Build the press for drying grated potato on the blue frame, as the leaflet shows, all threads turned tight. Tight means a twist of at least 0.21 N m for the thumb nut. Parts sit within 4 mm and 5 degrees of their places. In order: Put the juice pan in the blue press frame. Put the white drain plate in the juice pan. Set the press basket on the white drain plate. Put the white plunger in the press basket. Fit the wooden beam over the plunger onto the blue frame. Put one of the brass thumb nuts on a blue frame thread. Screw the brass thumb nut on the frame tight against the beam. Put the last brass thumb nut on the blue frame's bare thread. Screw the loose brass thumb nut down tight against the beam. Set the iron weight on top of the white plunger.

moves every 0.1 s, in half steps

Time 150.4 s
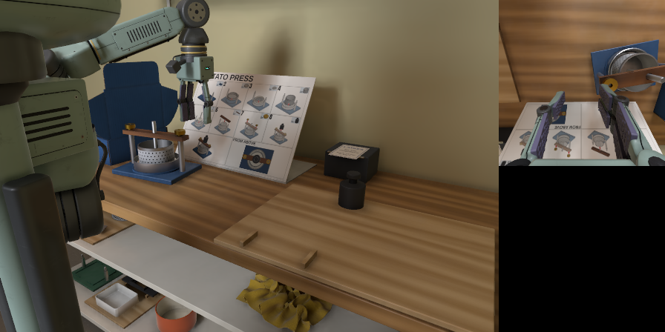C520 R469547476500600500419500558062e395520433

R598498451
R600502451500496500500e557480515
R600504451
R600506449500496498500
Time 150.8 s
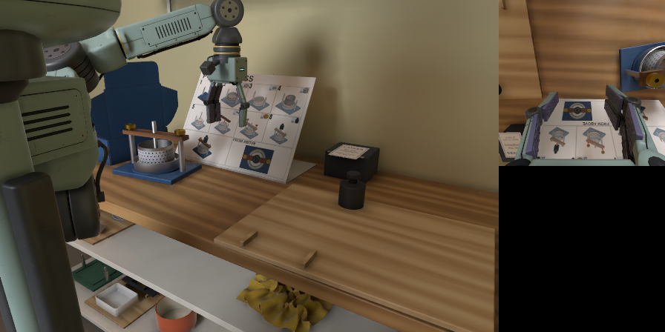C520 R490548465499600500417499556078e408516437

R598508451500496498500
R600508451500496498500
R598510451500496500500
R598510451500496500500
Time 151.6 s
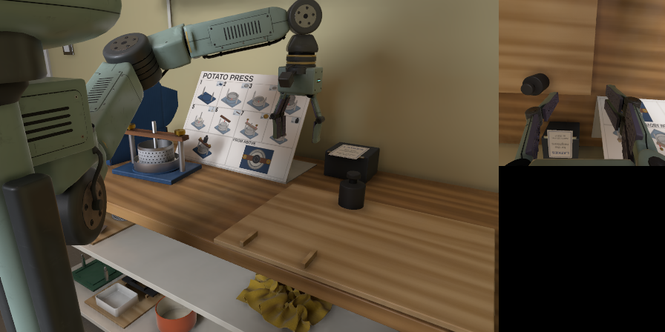C520 R531552444499600500414499552078e441513439

R598516451500496498500
R598518451500496498500
R596522453
R584526460500498498500
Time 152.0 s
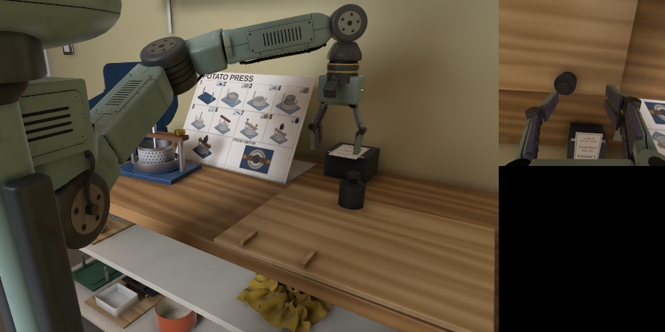C520 R551557434500600500413500549078e460514435

R566530467500498500500
R539528482
R518524491
R504516498
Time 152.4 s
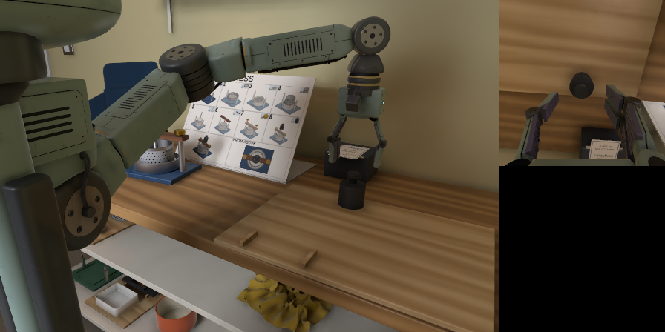C520 R558562431499600500413499549078e470518433

R500506500
hold
hold
R500508500
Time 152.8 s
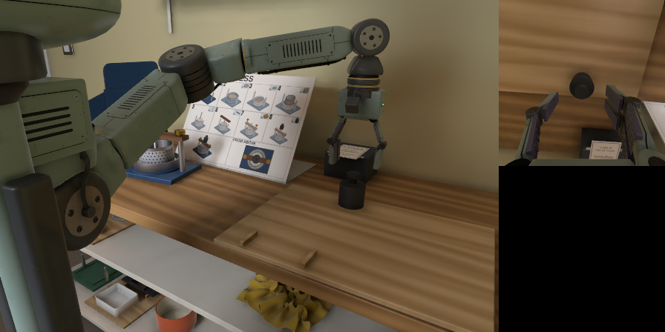C520 R558562431500600500413500549078e469518433

R500520500
R500538502
R500550502
R500556500
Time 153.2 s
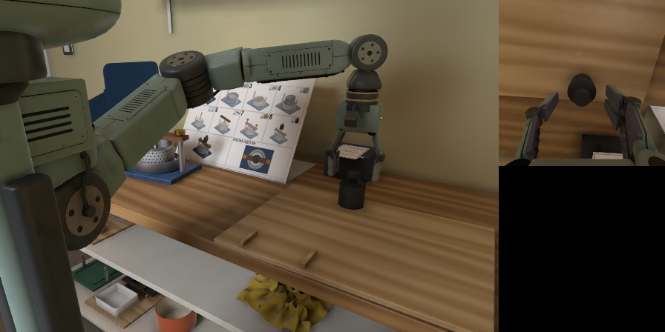C520 R558571431499600500413500549078e469521435

R500556500
R500548500
R500538500500498498500
R500524500
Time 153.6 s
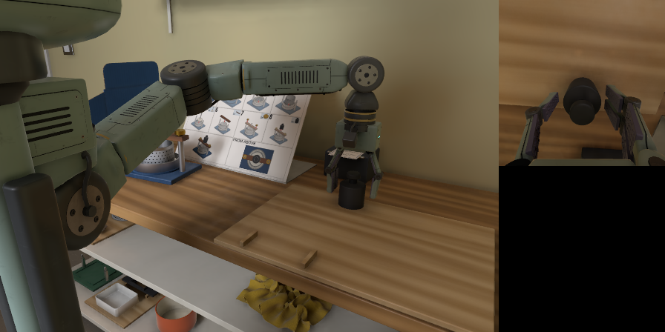C520 R558580431500600500412500548078e468525437

R498514500
R500506500
hold
R500500500500500500466
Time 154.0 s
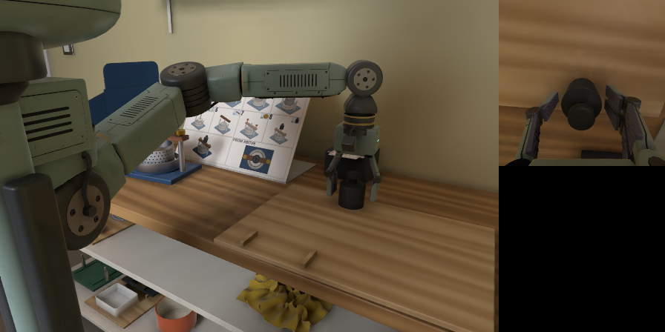C520 R558581431500600500412500548078e468526438

hold
hold
hold
hold
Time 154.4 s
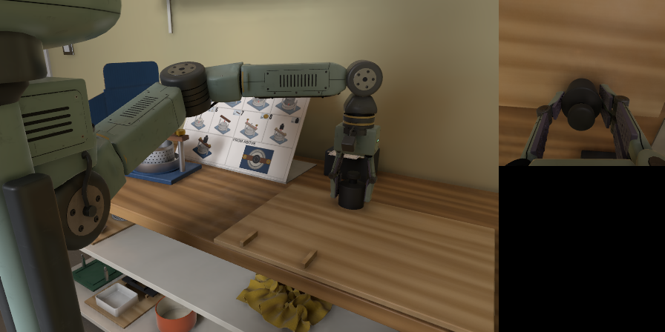C520 R558581431500600500412501548055e468526438

hold
hold
hold
hold
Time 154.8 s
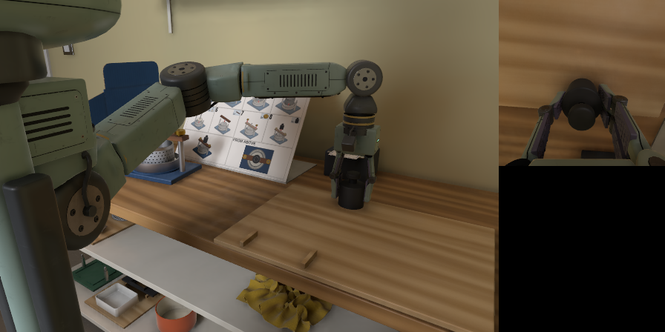C520 R558581431500600500412501548055e468526438

hold
R500484500
R496468502
R477446511e480468497
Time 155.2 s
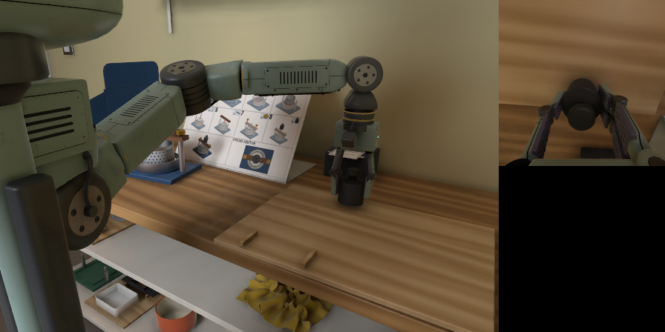C520 R557578431500600499412500548055e468525437

R453432522502498500500
R428432536500496500500
R414444540500496500500
R406454545500496500500e413502522
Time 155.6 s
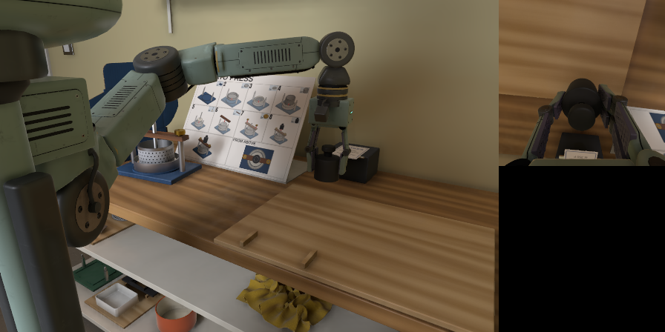C520 R542567439500600500411500546055e455518439

R404456547500496500500e417510520
R404460547498496502500e417504512
R404462547500494502500e416490502
R402462547e414488496
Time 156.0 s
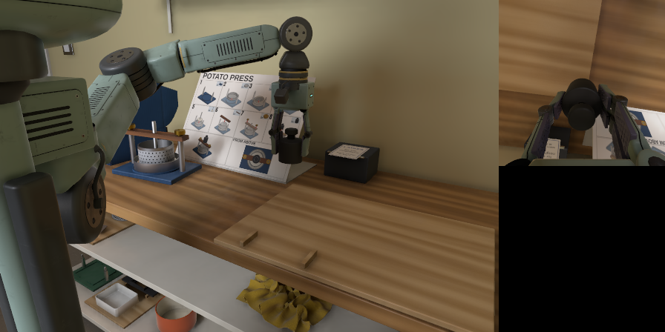C520 R522560449500600500410500543055e437519442

R404464547500496500500e417490492
R404466547500496500500e419494490
R402466547500494502500e423496488
R400466549500494502500e427498486
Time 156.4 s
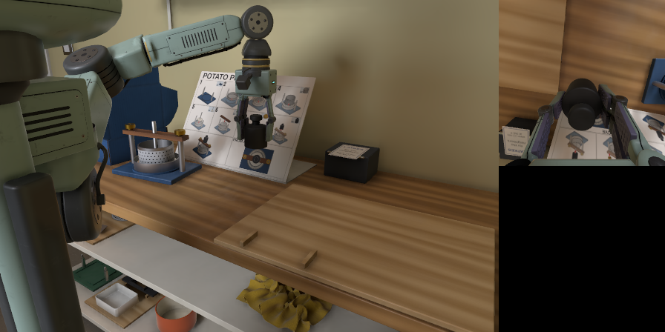C520 R502553459500600500408500540055e419518441

R404468547498496500500e431498482
R402468549500496500500e431486474
R402468547500494500500e436484471
R402468547e443490473
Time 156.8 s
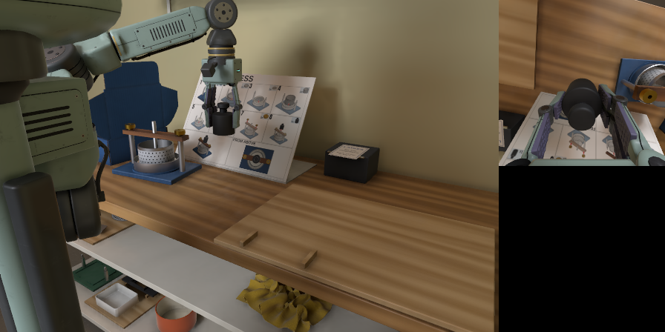C520 R482548469500600500407501537055e405517436

R404470547500496502500e449498477
R404470547500494502500e457498478
R402470547e459500478
R402472547500496500500e461502478
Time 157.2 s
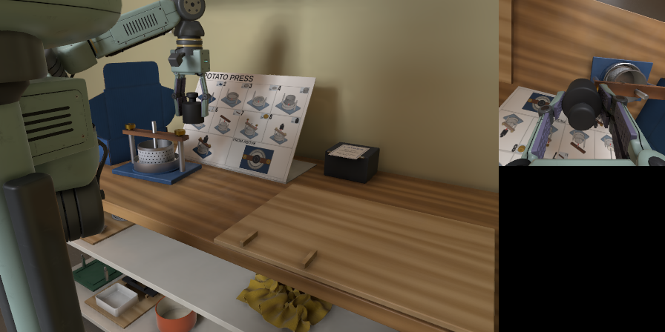C520 R462543479500600500406500534055e395517432

R404474547500496500500e467500480
R404478547502494500500e471500481
R404480547502494500500e477500485
R416486542500496502500e483500487
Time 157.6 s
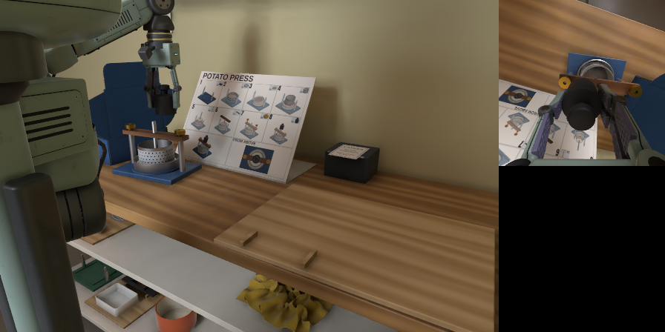C520 R442540489501600500405501530055e388518428

R430496534500496502500
R457506520
R480512509
R496506502
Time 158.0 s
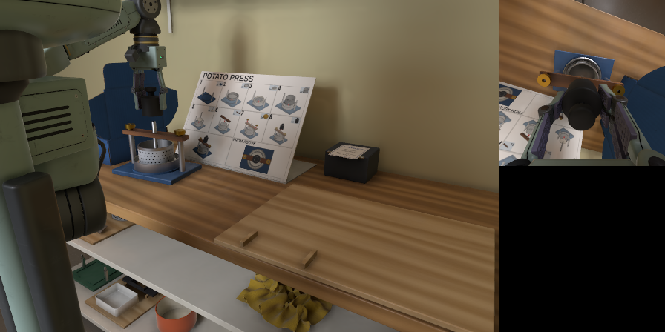C520 R434542493500600500404500529055e386519427

hold
hold
hold
hold
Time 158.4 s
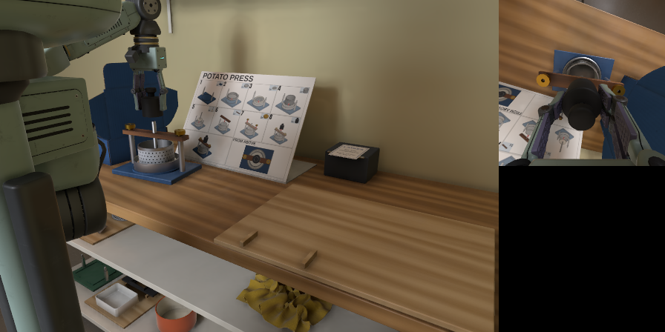C520 R434542493500600500404500529055e385519427

hold
R502492498
hold
hold
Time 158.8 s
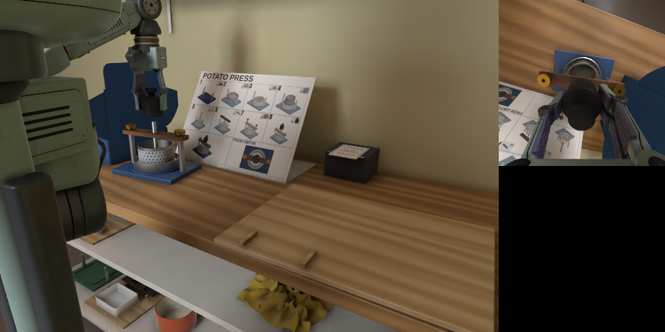C520 R434542493500600500404500529055e386519427

hold
R500500498
R500508498
R498512498
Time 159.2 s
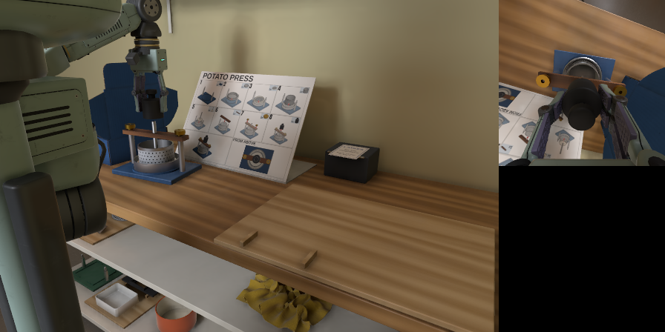C520 R434544493500600500404500529055e385520427

R498512498
R500510498
R502510500
R500514500
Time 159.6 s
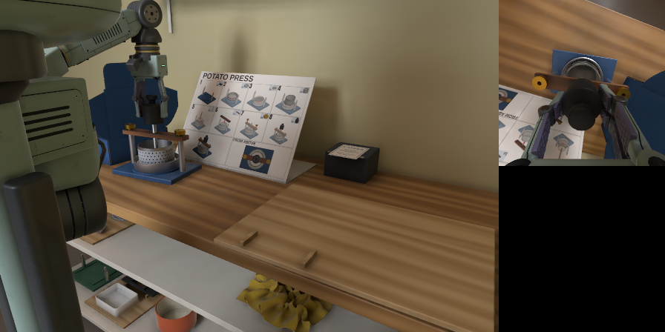C520 R434548493500600500404500529055e384522427

R500518498
R500514498
R500504498
R500498500
